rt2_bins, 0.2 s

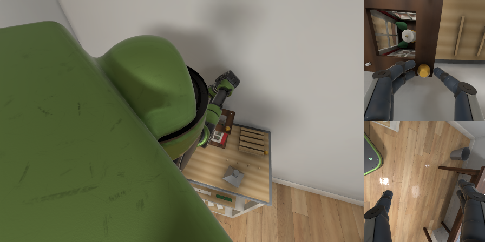R 339 -316 111, 40 -15 -90, 85 -31 43, 126, tips 0 -75 146, 12 74 147, -12 74 147. L 482 619 210, 4 -2 -100, -73 69 -4, 36, tips 0 27 146, 12 -26 147, -12 -26 146. Base. Head 68 55. Camera 60 68 998, 22 54 -82, 93 -38 0

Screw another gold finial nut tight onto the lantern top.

0 128 128 128 128 128 128 0 128 128 128 128 128 128 128 128 128 128 128 128 127 129 148 202 128 124 128 128 132 128 128 132 128 128 128 128 128 128
